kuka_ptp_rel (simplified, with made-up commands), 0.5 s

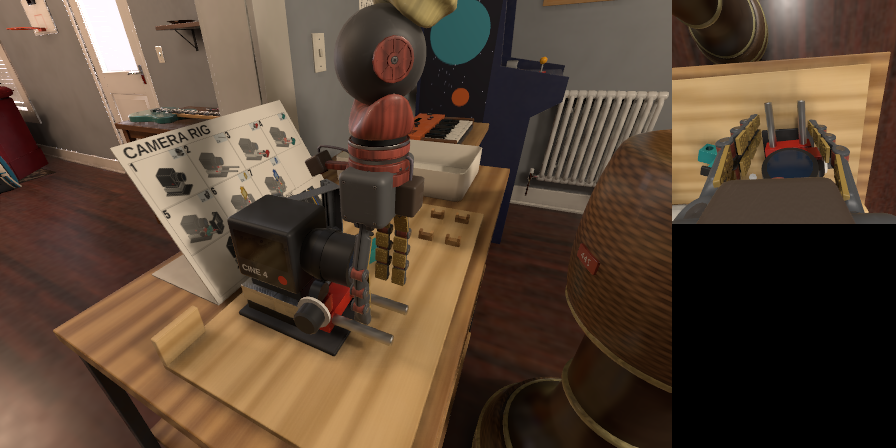R joints -20 25 31 92 0 33 -139, 559 195 98, 0 0 -100, 36 93 0, 76. Torso joints 277. Camera 542 529 394, 17 -85 -50, -98 -17 -6

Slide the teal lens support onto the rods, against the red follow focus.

PTP_REL {A1 8.08, A2 -9.42, A3 2.51, A4 10.24, A5 -0.03, A6 -3.39, A7 -0.72}
GRIP(106.3)
